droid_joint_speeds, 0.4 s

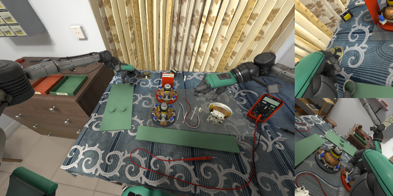R joints 89 38 -84 70 138 -73 -86, 543 -75 106, -9 33 -94, -26 90 34, 22, tips 17 21 106, 17 73 108, 6 44 74, -10 40 66, -22 39 59. L joints 98 55 -102 70 112 -40 -31, 656 315 46, 2 -1 -100, -82 57 -2, 27, tips 16 -18 107, 16 -77 107, 6 -43 74, -10 -40 66, -22 -39 60. Torso joints 181. Base. Head 18 36. Camera 172 27 474, 63 25 -73, 30 -95 -6

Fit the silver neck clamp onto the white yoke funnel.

[0.00, 0.00, 0.00, 0.00, 0.00, 0.00, 0.00, 0.77, 0.000, 0.000, 0.000, 0.000, 0.000, 0.000, 0.000, 0.000, 0.000, 0.000, 0.000, 0.000, 0.000, 0.000, 0.000, -0.07, -0.04, 0.04, -0.11, 0.05, 0.00, -0.10, 0.72, 0.000, 0.000, 0.000, 0.000, 0.000, 0.000, 0.000, 0.000, 0.000, 0.000, 0.000, 0.000, 0.000, 0.000, 0.000, 0.000, 0.000, 0.000, 0.000, 0.00, 0.00]
